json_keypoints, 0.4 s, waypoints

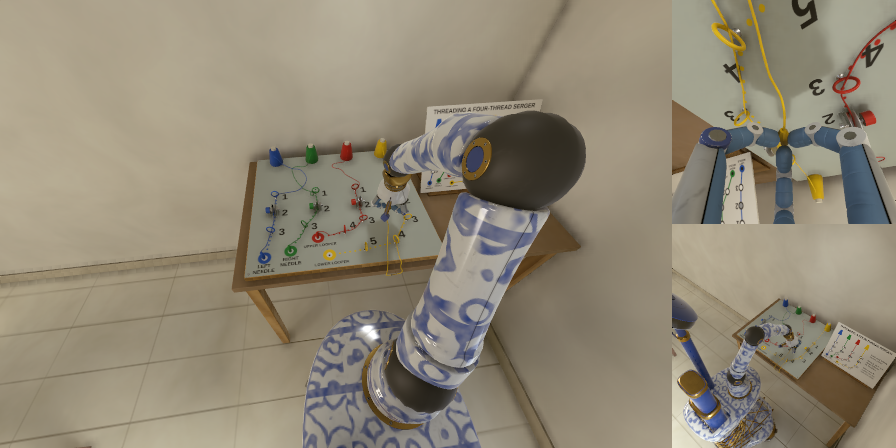R 531 -94 849, 31 -16 -94, 81 56 18, 10, tips 0 -14 133, 12 7 132, -10 6 131. Base. Head -6 51. Camera 15 142 1427, 62 -7 -78, -11 -99 0
{"arm": {"points": [493.9, -74.9, 961.8, 518.7, -102.0, 846.6, 543.2, -85.3, 851.9], "thumb": [0.0, -13.7, 132.8], "index": [11.8, 6.6, 132.4], "middle": [-10.2, 6.1, 131.4]}, "base": [0.0, 0.0, 0.000], "head": [-0.113, 0.897]}

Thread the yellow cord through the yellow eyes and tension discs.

{"arm": {"points": [482.2, -76.2, 932.2, 521.2, -101.9, 820.9, 540.5, -83.9, 826.8], "thumb": [0.0, -12.3, 132.2], "index": [10.0, 5.2, 131.5], "middle": [-11.0, 6.5, 132.3]}, "base": [0.0, -0.2, -0.001], "head": [-0.111, 0.897]}
